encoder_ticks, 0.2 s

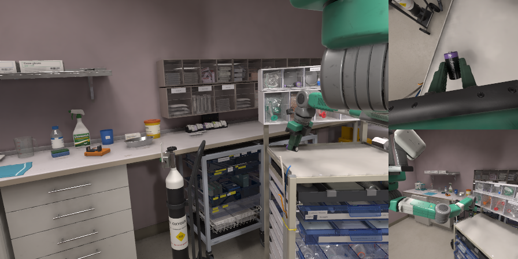R joints -16 74 -77 64 75 -75 -18, 427 532 990, -2 33 -94, 100 7 1, 24. Torso joints 212. Base. Camera -416 -222 1280, 43 89 -18, 90 -44 -6
1865,2884,1171,2772,2900,1192,1849,24,212,0,0,2048

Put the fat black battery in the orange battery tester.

1864,2927,1183,2809,2925,1151,1889,0,213,0,0,2048
